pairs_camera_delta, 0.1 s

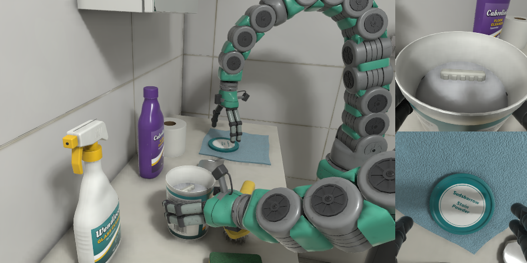R 93 -4 1009, -5 92 39, 46 36 -81, 122, tips 0 -70 145, 12 69 147, -12 69 147. L -20 146 618, -67 5 74, 72 -24 66, 86, tips 0 53 145, 12 -50 147, -12 -51 146. Camera 442, 5 -92 -38

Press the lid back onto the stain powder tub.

R: position x=+0 y=+0 z=+1 rotation rx=+0.1 ry=+0.0 rz=+0.2 thumb thumb_x=+0 thumb_y=-1 thumb_z=+0 index index_x=+0 index_y=+0 index_z=+0 middle middle_x=+0 middle_y=+0 middle_z=+0 | L: position x=+0 y=+0 z=+0 rotation rx=+0.1 ry=+0.0 rz=-0.1 grip=-15 thumb thumb_x=+0 thumb_y=-22 thumb_z=-1 index index_x=+0 index_y=+18 index_z=-1 middle middle_x=+0 middle_y=+20 middle_z=-1
